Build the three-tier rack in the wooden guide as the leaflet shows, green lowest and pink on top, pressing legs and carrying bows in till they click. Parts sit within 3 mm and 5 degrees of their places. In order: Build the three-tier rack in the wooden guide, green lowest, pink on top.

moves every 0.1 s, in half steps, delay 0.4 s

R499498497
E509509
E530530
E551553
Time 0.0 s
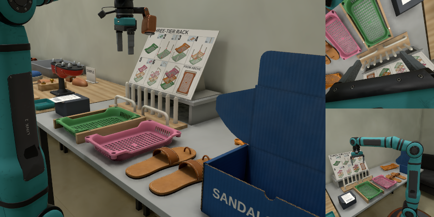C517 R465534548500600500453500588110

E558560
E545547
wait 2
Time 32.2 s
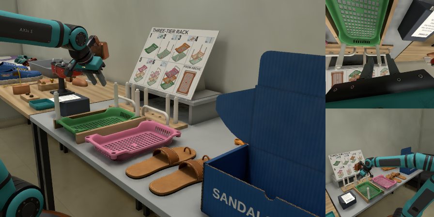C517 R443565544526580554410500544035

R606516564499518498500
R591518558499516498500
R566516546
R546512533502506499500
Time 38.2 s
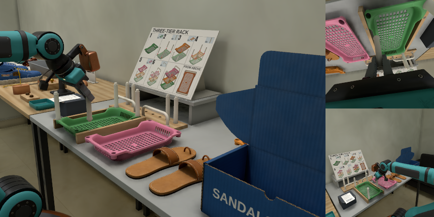C517 R438569500543580541430501571016

R499500499
hold
hold
hold
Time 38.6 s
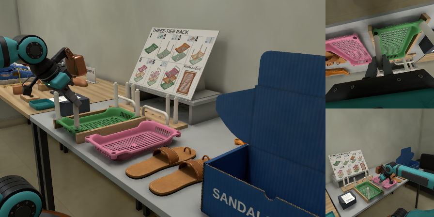C517 R431571491544581540431502572016

hold
hold
hold
R504500504
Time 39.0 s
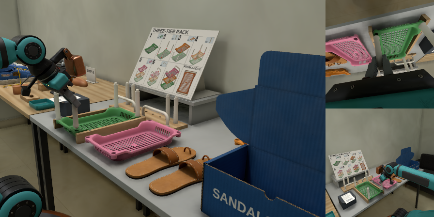C517 R431571491544581540431502573016

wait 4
R500502503499500501500
R500506503
R500510503
R501514501
R501516501
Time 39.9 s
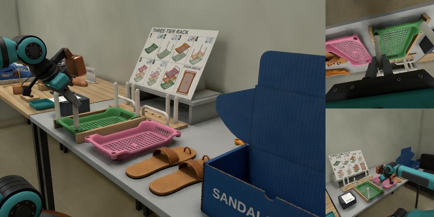C517 R431572491544581540431502573016

R501518501
R502520507
R502522510
R503520511
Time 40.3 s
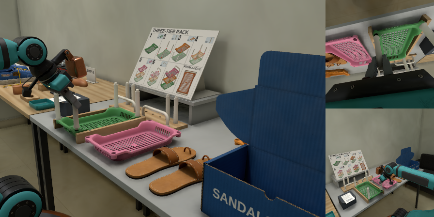C517 R431573491543581539431502573016

R503518508
R503518508
R503516508
R503508503501500501500
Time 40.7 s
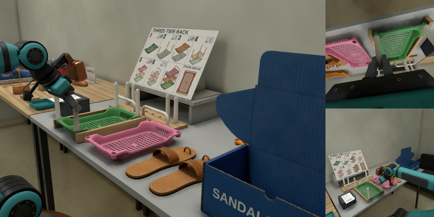C517 R431576492544581539431502573016

R503500497504500501500
R501498496
hold
hold
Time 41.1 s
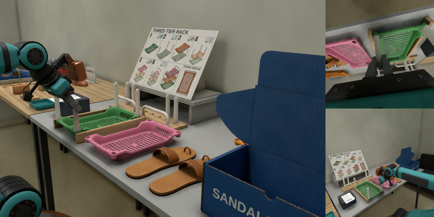C517 R431576492544581539431502573016

hold
hold
hold
R501500501499500499522
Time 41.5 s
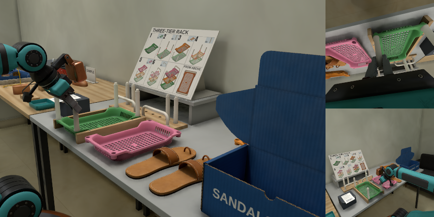C517 R431576491544580541431500573016

hold
hold
R503500500499500501500
hold
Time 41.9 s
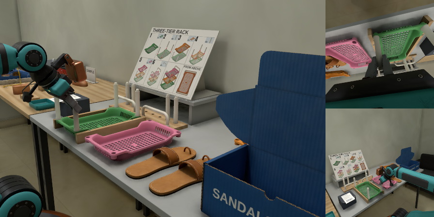C517 R431576491544580541431500573016

hold
hold
hold
R499486501
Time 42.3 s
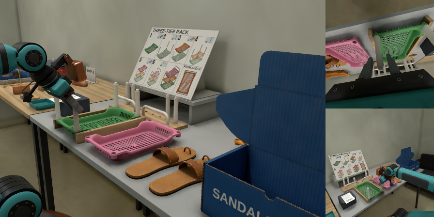C517 R431576491544580541431501573038

R500472500
R514460508500506500500
R536458517501514501500
R570466519501522501500
R597476512502530504500
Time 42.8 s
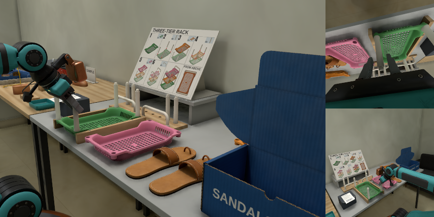C517 R431576491544580541431501573038

R618488497502536504500
R630498482502542504500
R639506467502546504500
R642512460502550504500
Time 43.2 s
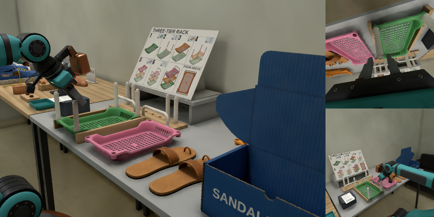C517 R436569492545580539436500577038

R643518455503552504500
R640520454503552503497
R640522452503552503500
R638522450501550504500
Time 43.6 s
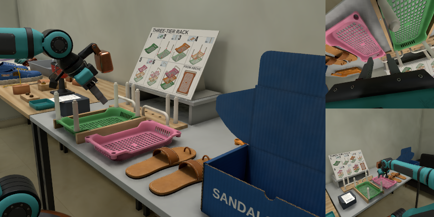C517 R456568491550581529454497589038

R636520449501550504500
R635522450502550504500
R635520451502552504500
R635522449502552504497
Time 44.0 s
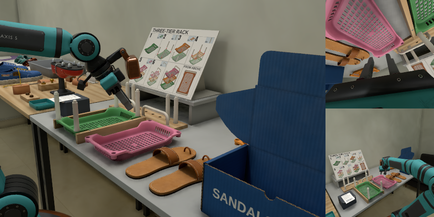C517 R479571484554582516481493598035

R634520449502552504500
R631522449501552504500
R630520449501550504500
R630522449501550504500
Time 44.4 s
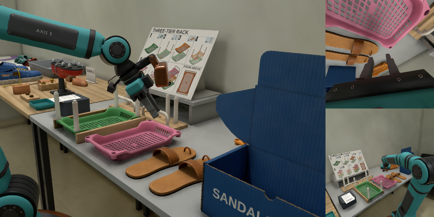C517 R501575476554584502510492599035

R629520447502550504500
R627522446502552504500
R626522446502552503497
R627522444502550503497
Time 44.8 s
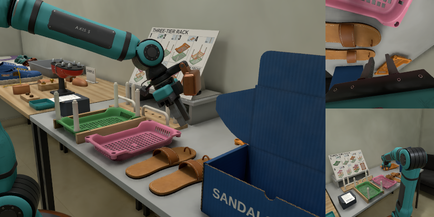C517 R523578468550586488538491592032

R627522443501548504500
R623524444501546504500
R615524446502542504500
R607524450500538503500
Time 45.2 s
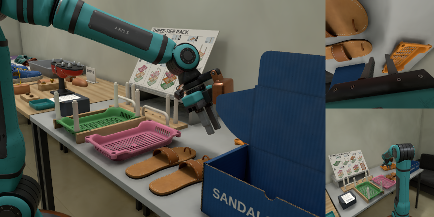C517 R544582459542588476563491577029

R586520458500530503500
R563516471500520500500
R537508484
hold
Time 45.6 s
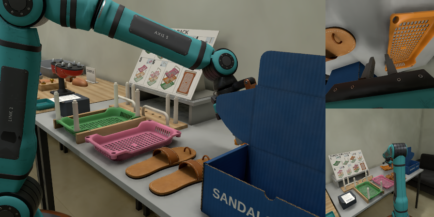C517 R565587450531589468581492558029

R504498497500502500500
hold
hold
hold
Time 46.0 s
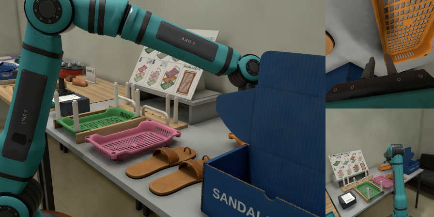C517 R578590444526590464589493546029

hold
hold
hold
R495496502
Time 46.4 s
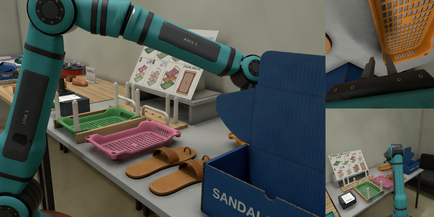C517 R578590444525590464589493545029

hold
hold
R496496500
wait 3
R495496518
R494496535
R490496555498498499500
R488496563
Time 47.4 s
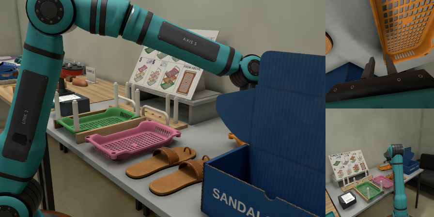C517 R578590444525590464589493545029

R490496560
R492496546500498500500
R495496527
hold
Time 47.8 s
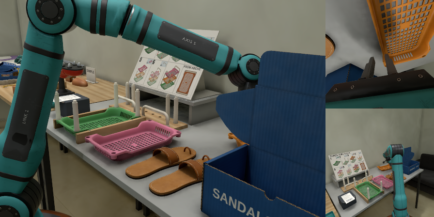C517 R577590448525590464589493545029

hold
hold
hold
R497498501
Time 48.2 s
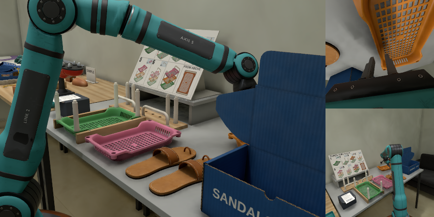C517 R576590456526589463588493546029

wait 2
R499514502
R501532503501500498500
R503546504
R503550504
R501544503
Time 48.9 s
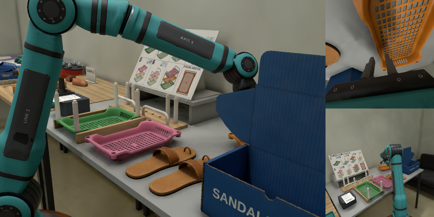C517 R576590457526590464588493546029

R500538504
R499524502
hold
hold
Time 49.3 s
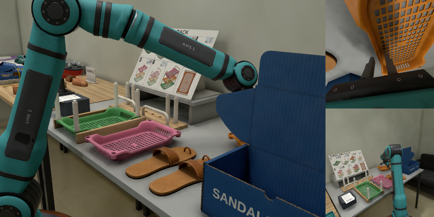C517 R577597457526590464588493546029

hold
R497496501500500500471
hold
hold
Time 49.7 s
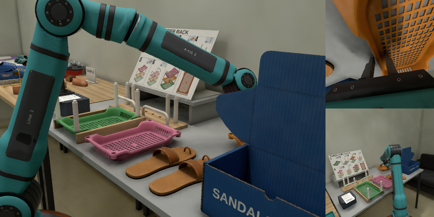C517 R577602457526590464588493546029

hold
R497502501
hold
hold
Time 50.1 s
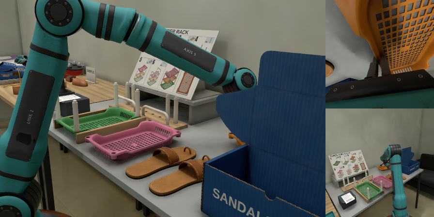C517 R577601457527590464588492546009

R497496501501500498500
R497490501504500493500
R497484501506500488500
R496482500507500486500
R496480500508500484500
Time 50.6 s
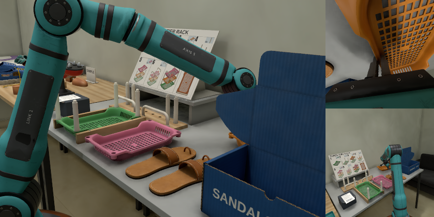C517 R577601457528589465588491546009

R496480500508500484500
R496480500508500484500
R497480501508500484500
R497476501509500482500
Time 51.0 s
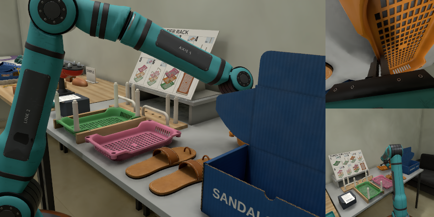C517 R577599458534589468587483545007

R495476502509498482500
R484470505507492486500
R468462513505484491500
R448456522502472496500
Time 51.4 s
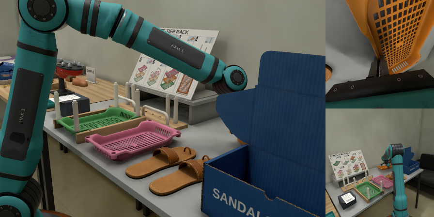C517 R577597458542586473585472544004

R428450530501464498500
R410446536501456498500
R398444541501452498500
R391444543500450500500
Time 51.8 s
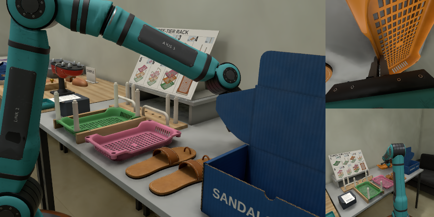C517 R575593458550584478581464546004

R386444547500450500500
R381444548500450500500
R378444549503450500500
R376444549503450501500
